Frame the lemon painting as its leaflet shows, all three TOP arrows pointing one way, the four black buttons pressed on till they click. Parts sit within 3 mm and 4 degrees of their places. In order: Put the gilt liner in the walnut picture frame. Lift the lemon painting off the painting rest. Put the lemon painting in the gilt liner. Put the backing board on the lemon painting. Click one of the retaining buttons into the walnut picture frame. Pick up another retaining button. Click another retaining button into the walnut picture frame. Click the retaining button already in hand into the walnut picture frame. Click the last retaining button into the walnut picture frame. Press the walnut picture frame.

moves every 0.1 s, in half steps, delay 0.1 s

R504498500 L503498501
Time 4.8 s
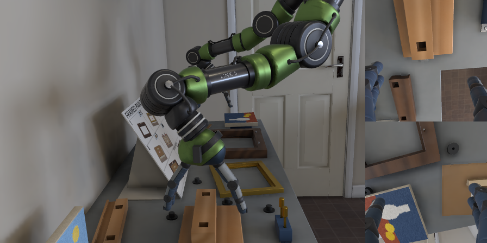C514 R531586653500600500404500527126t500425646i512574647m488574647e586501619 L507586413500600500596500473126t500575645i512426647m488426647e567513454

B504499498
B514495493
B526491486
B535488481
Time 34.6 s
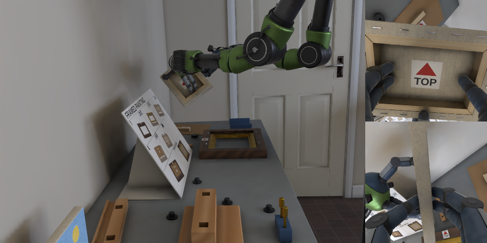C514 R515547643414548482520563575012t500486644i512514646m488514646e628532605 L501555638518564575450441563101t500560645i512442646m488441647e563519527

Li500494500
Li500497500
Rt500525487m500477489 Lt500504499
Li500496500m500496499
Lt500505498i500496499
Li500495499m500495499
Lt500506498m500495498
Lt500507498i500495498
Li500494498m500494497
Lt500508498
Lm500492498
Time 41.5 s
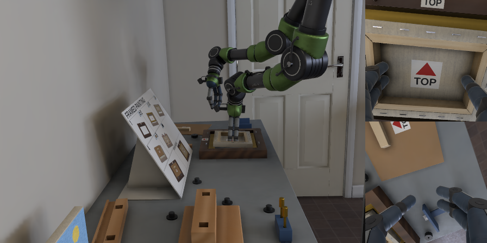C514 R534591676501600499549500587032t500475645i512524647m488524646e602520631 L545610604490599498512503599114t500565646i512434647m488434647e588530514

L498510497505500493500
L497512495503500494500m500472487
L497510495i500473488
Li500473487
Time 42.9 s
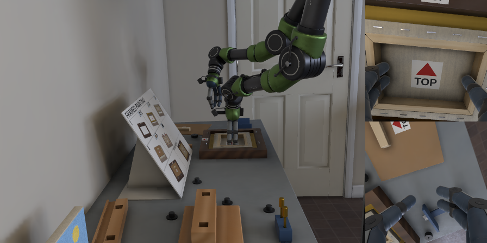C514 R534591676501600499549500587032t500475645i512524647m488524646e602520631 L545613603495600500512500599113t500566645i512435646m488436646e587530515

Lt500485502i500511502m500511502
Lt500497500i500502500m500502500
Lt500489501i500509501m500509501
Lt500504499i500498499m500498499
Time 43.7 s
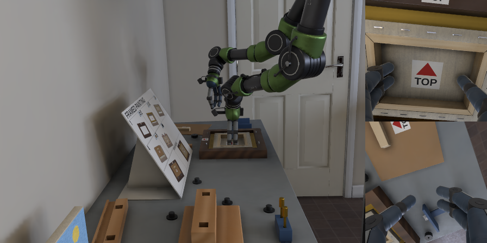C514 R534591676501600499549500587032t500475645i512524647m488524646e602520631 L545613603495600500512501599100t500559646i512442647m488442646e587530515

hold
R532498487 L503478496
R561498478 L504458495
R588498469 L513434495502500499500
R594496468 L528422489501500497500
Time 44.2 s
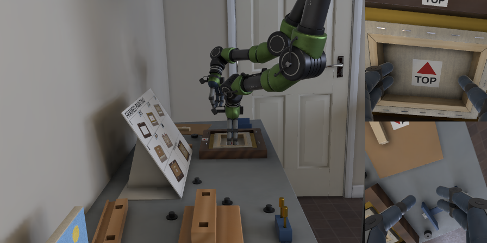C514 R538591675501600499549500587032t500475645i512524647m488524646e606522629 L545611604495600500512500599102t500560645i512441647m488441647e587530514

R582496471 L548418483
R561498478 L566424475500500496500t500495500i500504500m500504500
R533498486 L576438472499500494500t500488500i500512500m500512500
L574452473499500494500t500488500i500512500m500512500
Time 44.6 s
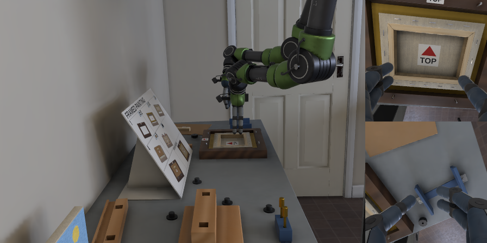C514 R552591670500600500549500587032t500475645i512524647m488524646e616528620 L552597601496600501512500599100t500559645i512442647m488441647e592532507

L564470479499500494500t500488500i500512500m500512500
L548482483t500488500i500512500m500512500
L528492489t500488500i500512500m500512500
Lt500488500i500512500m500512500
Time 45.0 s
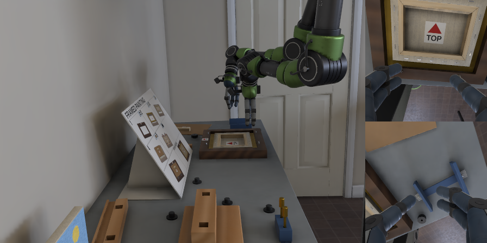C514 R553591670501600499549500587032t500475645i512524647m488524646e617528619 L563591597500600500512500599071t500544645i512456647m488456647e596533501

Lt500488500i500512500m500512500
Lt500488500i500512500m500512500
Lt500488500i500512500m500512500
Lt500496499i500503499m500503499
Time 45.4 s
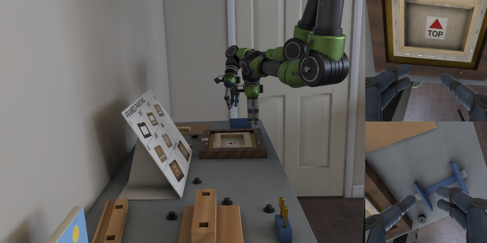C514 R553591670501600499549500587032t500475645i512524647m488524646e617528619 L564591597500600500512500599043t500530646i512470647m488470647e597533500

Lt500486495i500511497m500511497
Lt500498500i500502500m500502500
Lt500488497i500510498m500510498 B503499503
Lt500503502i500498501m500499501 B512495513
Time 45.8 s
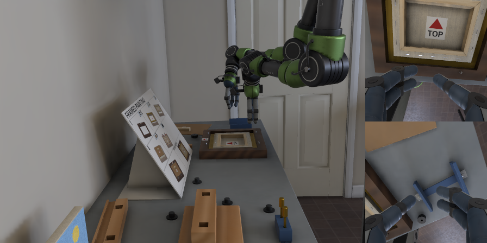C514 R553591670501600499549500587032t500475645i512524647m488524646e617528619 L564591597500600500512500599021t500518643i512480645m488479645e596533500

Lt500491497i500508498m500508498 B525490526
Lt500506503i500497502m500498502 B538486538
Lt500505502 B547484546
L491504504 B551483551
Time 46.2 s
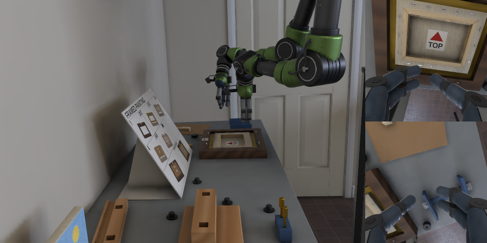C514 R539590669500600500543500590032t500475645i512524647m488524646e605528624 L555590597499600501505499600013t500514643i512484645m488484645e592533504

Lm500498500 B550483551
B544484545
B535487536
B522492524
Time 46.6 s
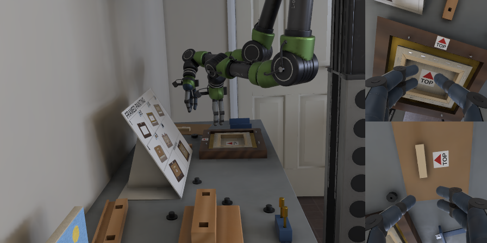C514 R502592668502600499530500595032t500475645i512524647m488524646e576528632 L527591600501600500491500600024t500521645i512480647m488480646e580533510

hold
hold
hold
R502498499
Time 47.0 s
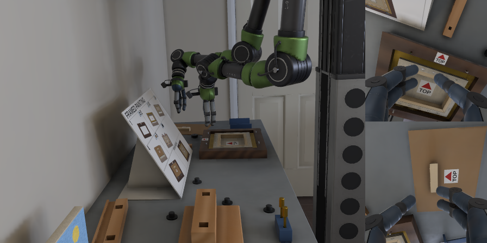C514 R493591666501600500526500597032t500475645i512524647m488524646e568529632 L522591598500600500487500599024t500521645i512480647m488480646e577533511

hold
hold
hold
hold
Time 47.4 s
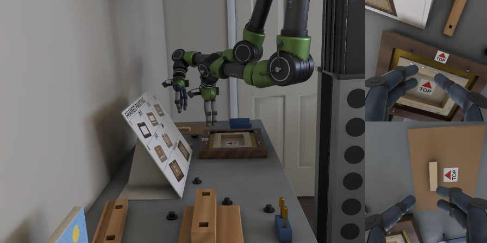C514 R493591666501600500526500597032t500475645i512524647m488524646e567528633 L522591598500600500487500599024t500521645i512480647m488480646e577533512

hold
hold
hold
hold
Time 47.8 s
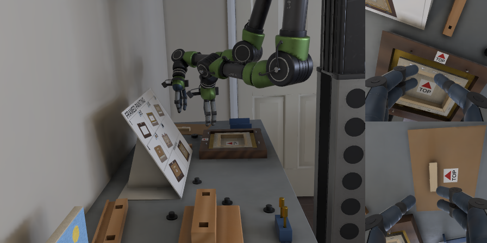C514 R493591666501600500526500597032t500475645i512524647m488524646e568528633 L522591598500600500487500599024t500521645i512480647m488480646e577533512

R500504500
R502526506500502500500
R505550511501504502500
R506568515501506502500
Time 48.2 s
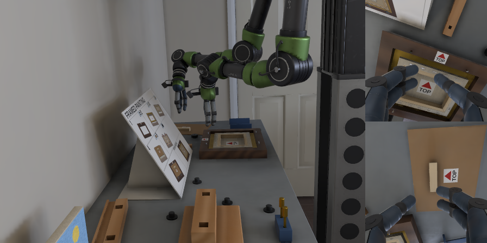C514 R493592666501600500526500597032t500475645i512524647m488524646e567528633 L522591598500600500487500599024t500521645i512480647m488480646e577533512

R506572515
R504562514501504502500
R503548510
R503528503
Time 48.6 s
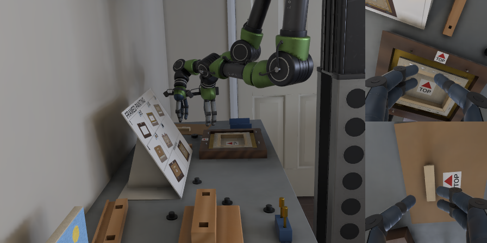C514 R494604669500600499529500596032t500475645i512524647m488524646e566527636 L522591598500600500487500599024t500521645i512480647m488480646e577533512

R502512499
hold
hold
hold
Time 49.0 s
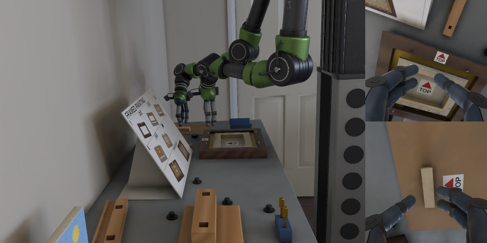C514 R494608670500600500530500596032t500475645i512524647m488524646e565527636 L522591598500600500487500599024t500521645i512480647m488480646e577533512

hold
R501506502
R499516504
R498526507502502499500
R495530505
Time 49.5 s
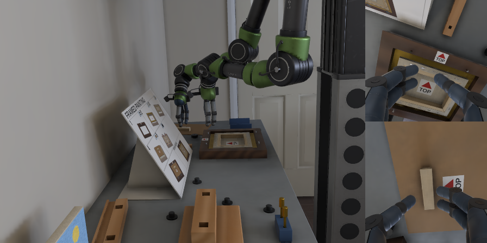C514 R494610670500600500530500596032t500475645i512524647m488524646e564527637 L522591598500600500487500599024t500521645i512480647m488480646e577533512

R499528502
R500522500t500504500i500496500m500497500
R502516499t500511500i500488500m500489500
R501510498t500511500
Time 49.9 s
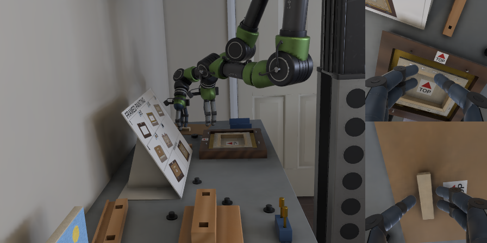C514 R493615671500600500530500595028t500477645i512522647m488523646e562525639 L522591598500600500487500599024t500521645i512480647m488480646e577533512

Rt500503499i500497499m500498500
R501500498t500512495i500491496m500492497
Rt500522488i500482492m500484493
Rt500529484i500476489m500477490
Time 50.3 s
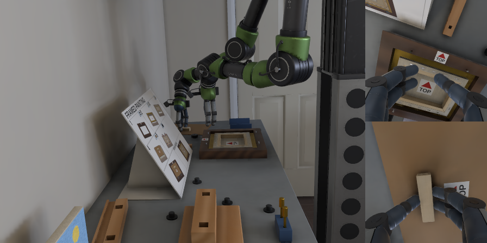C514 R493616671500600500530500595015t500484644i512516646m488517646e561525639 L522591598500600500487500599024t500521645i512480647m488480646e577533512

Rt500527485m500478490
Rt500527485i500476489m500477490
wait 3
R503476497
R504452499500502500500
R508422508500510500500
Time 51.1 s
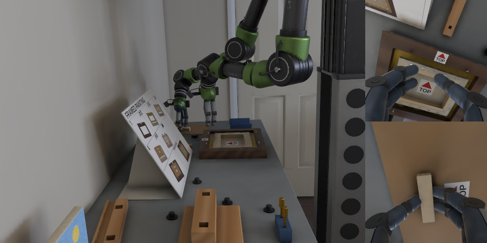C514 R493615671500600501530499595013t500485644i512516646m488516646e561525639 L522591598500600500487500599024t500521645i512480647m488480646e577533512

R515406519500520500500
R528402536498536501500
R538408552498550501500
R548426566500564500500
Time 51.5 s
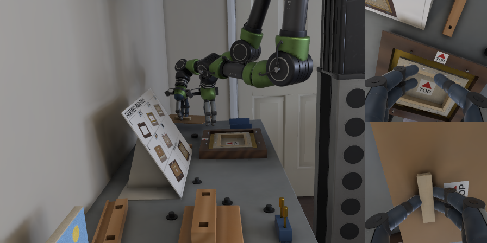C514 R495601674500600500540500592013t500486643i512516646m488516646e567528636 L522591598500600500487500599024t500521645i512480647m488480646e577533512

R555446576500574500500
R558468580500580500500
R559484582500582500500
R555490575500574500500
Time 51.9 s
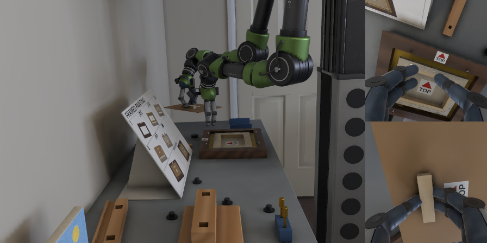C514 R504591687500600499573501568013t500486643i512516646m488516646e574530635 L522591598500600500487500599024t500521645i512480647m488480646e577533512

R548492566500566500500
R537492548502550499500
R525494533502534499500t500526487m500476489
R515496517502518499500
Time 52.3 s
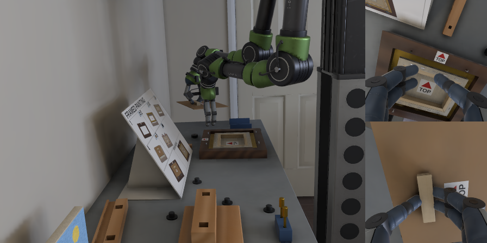C514 R512590699499600499594501533013t500486643i512516646m488516646e578530635 L522591598500600500487500599024t500521645i512480647m488480646e577533512

hold
hold
R501496498
hold
hold
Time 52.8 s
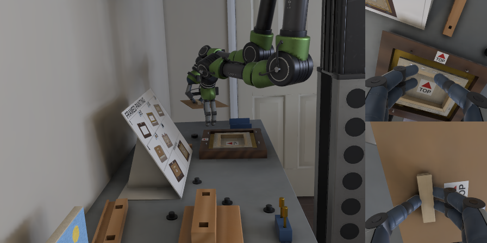C514 R513590701500600499597501526013t500486643i512516646m488516646e579530634 L522591598500600500487500599024t500521645i512480647m488480646e577533512

hold
hold
R501496498
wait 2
B500502500
B499510500
B497521500
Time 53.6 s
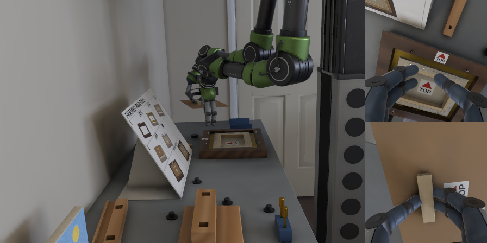C514 R513590701500600499597501526013t500486643i512516646m488516646e579530634 L522591598500600500487500599024t500521645i512480647m488480646e577533512

B494532500
B493541500
B492550500
B491558500
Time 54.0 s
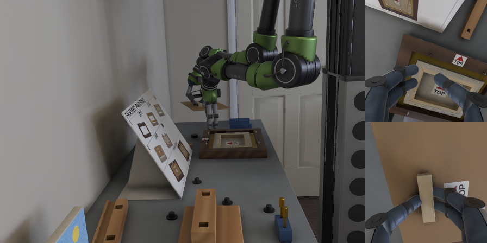C514 R514589687500600499597501526013t500486643i512516646m488516646e580531622 L523591584500600500487500599024t500521645i512480647m488480646e578533499

B489564500
B489567500
B489569500
B489569500
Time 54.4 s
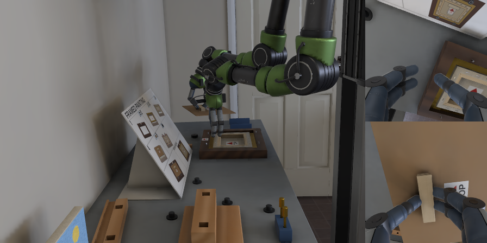C514 R516589659500600499597501526013t500486643i512516646m488516646e582530596 L525591556500600500487500599024t500521645i512480647m488480646e580533474

B489568500
Rt500525488i500475489m500475488 B490564500
B491559500
B491552500
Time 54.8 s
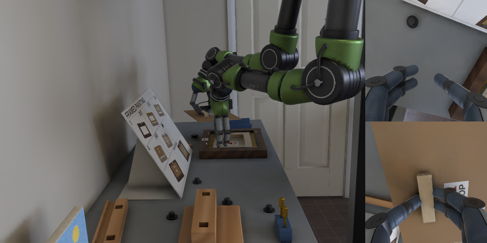C514 R518589631500600500597501526013t500485644i512516646m488516646e584530568 L527591528500600500487500599024t500521645i512480647m488480646e581533445

B493544500
R503500503 B494534500
B496523500
B498512500
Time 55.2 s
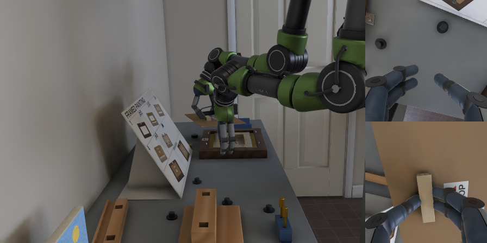C514 R519589614500600500597500526013t500485644i512516646m488516646e585530549 L528591510500600501487499599024t500521645i512480647m488480646e583533426

hold
hold
hold
hold
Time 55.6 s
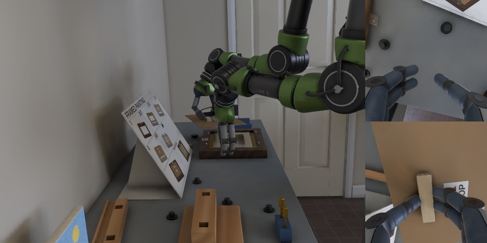C514 R519590613500600499597500526013t500485644i512515646m488516646e585530546 L528591510500600500487500599024t500521645i512480647m488480646e583533423

hold
hold
hold
hold
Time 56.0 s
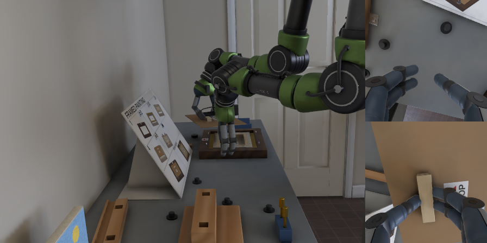C514 R520589612500600500597501526013t500485644i512515646m488516646e585530546 L528591509500600500487500599024t500521645i512480647m488480646e583533423

hold
R519508501500512500500
R536516503500524500500
R554530502501536498500
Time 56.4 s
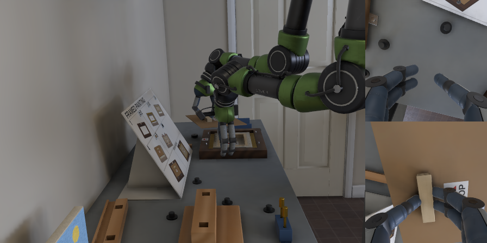C514 R521590613500600499597501523013t500485644i512515646m488516646e585530546 L528591510500600500487500599024t500521645i512480647m488480646e583533423

R561540505501540498500
R559548503501540498500
R553550507502536499500
R540544504502528499500
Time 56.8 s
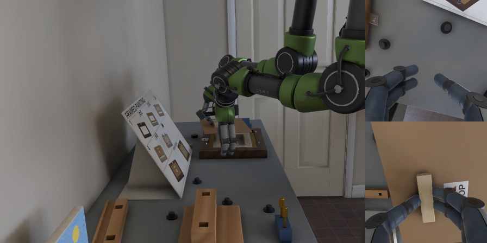C514 R530597614501600499600499500013t500485644i512515646m488516646e590532540 L528591509500600500487500599024t500521645i512480647m488480646e583533423

R528532503502520499500
R515518500
R508506498
hold
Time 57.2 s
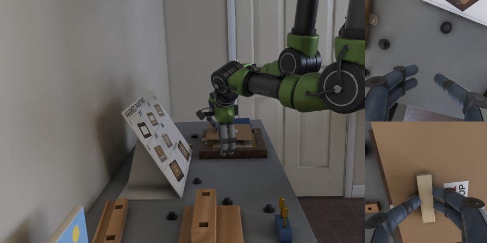C514 R535603615501600500599499488013t500485644i512515646m488516646e592532538 L528591510500600500487500599024t500521645i512480647m488480646e583533423

hold
hold
R505500486499502498500
R509502473501502496500
R512506458502502491500
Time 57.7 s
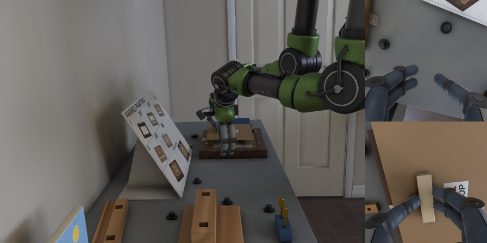C514 R535603615501600500599499488013t500485644i512515646m488516646e592532537 L528591510500600500487500599024t500521645i512480647m488480646e583533423

R511508454502500491500
R508510461502500491500
R505512472502500493500
R502512485
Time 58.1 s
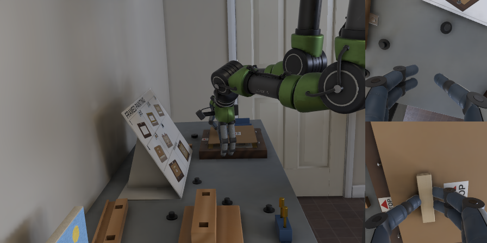C514 R537605608506600501599494488013t500485644i512515646m488516646e595533532 L528591510500600500487500599024t500521645i512480647m488480646e583533423

R500510492
R498504494
R498500492
R496498491
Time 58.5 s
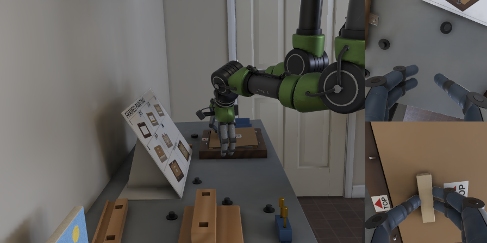C514 R537607606508600502599493487013t500485644i512515646m488516646e595533531 L528591510500600500487500599024t500521645i512480647m488480646e583533423

R496498491
R496498493
R498500494499500502500
R501502496497500505500
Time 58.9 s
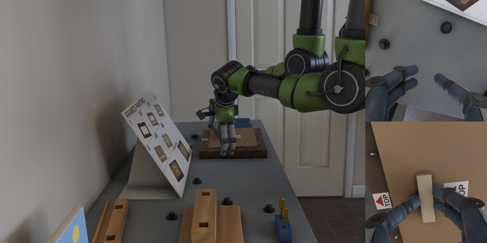C514 R536607605508600502599493488013t500485644i512515646m488516646e595533531 L528591510500600500487500599024t500521645i512480647m488480646e583533423

R503504497497500505500
R504504499497500505500t500525488i500475488m500475487
R504502499
R504500501
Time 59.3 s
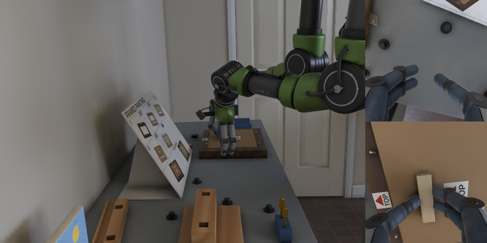C514 R536608605505600500599495488013t500485644i512515646m488516646e595533531 L528591510500600500487500599024t500521645i512480647m488480646e583533423

R504500499t500519492i500481492m500481491
Rt500507498i500493498m500493498
R502498499t500499500i500501500m500501500
Rt500498500i500502500m500502500
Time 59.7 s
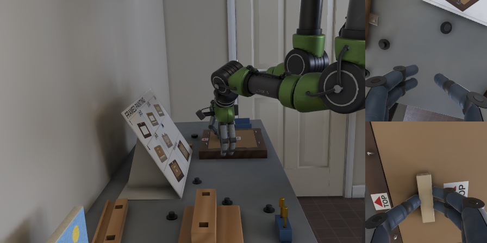C514 R536609605504600500599496488014t500484644i512516646m488516646e595533531 L528591510500600500487500599024t500521645i512480647m488480646e583533423

Rt500497500i500503500m500503500
Rt500497500i500504500m500504500
R501498498t500497500
Ri500503500
Rt500498500
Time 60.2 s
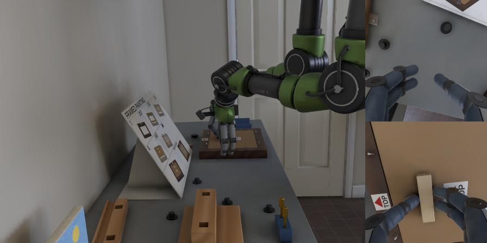C514 R536609605504600500599496488023t500480644i512520647m488520646e595533531 L528591510500600500487500599024t500521645i512480647m488480646e583533423

hold
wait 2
R500478492500498500500 L483502475500502500500
R497456482501494502500t500498501i500499500 L465504453500506500500
R490434461501488502500t500502500i500496499m500498500 L441504426500510500500
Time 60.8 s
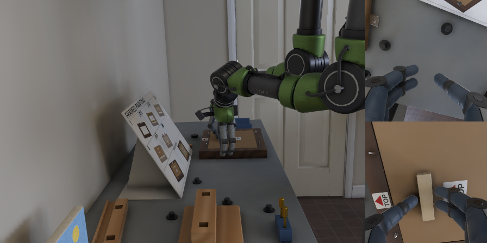C514 R536607604504600500599496488026t500478644i512522647m488521646e595533531 L526591508500600500488500599024t500521645i512480647m488480646e583533423

R484426438498480501500t500508498i500492498m500493498 L429504411500512500500
R472430410498470501500t500502500i500498500m500499500 L419504397500514500500
R466444387498460501500t500498501i500502501 L414504392500516500500
R459464368499454502500 L409508391501516502500
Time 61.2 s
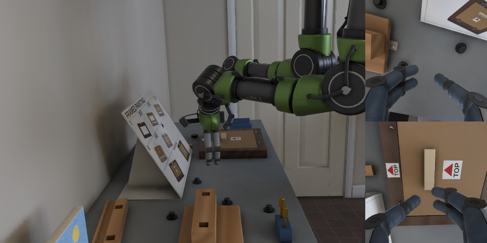C514 R532595594504600500600496501018t500482644i512517646m488518646e599533526 L514592493501600500495500600024t500521645i512480647m488480646e583533421

R456478356499450502500 L412516395499516502500
R455490351497448503500i500501500 L420536401498514501500
R454494349497448503500 L427550412498512501500
R454498349497448503500 L441562425498510501500
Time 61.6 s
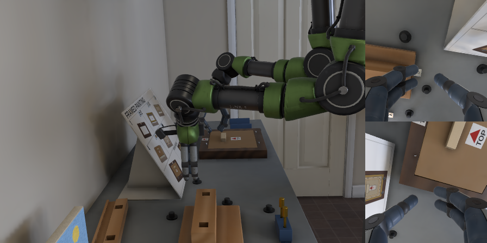C514 R524591569503600501595497530024t500478645i512520647m488520646e606532520 L499596475500600500504500600024t500521645i512480647m488480646e578532422

R452500349497448503500 L451564440
R452504349497448503500 L468554459498506501500
R455512353497448503500 L481540474
R457530360497450503500 L490522486
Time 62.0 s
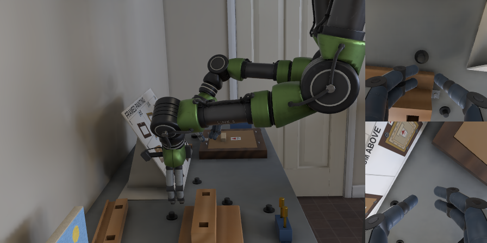C514 R516592544502600501582498558025t500478645i512520647m488520646e610532522 L491606466501600500508500600024t500521645i512480647m488480646e570531423

R463548373497454503500
R466564393497462503500
R473570414497470503500
R480562439497480503500
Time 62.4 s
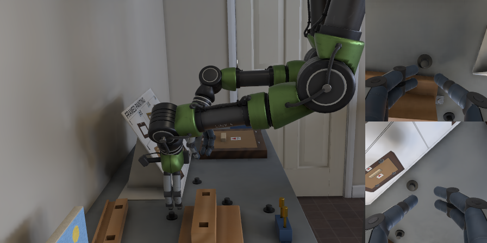C514 R509600523501600501564499577025t500478645i512520647m488520646e606533526 L490609464500600500509500600024t500521645i512480647m488480646e568531423

R487548460499488502500
R494526479499494502500
hold
R501502498
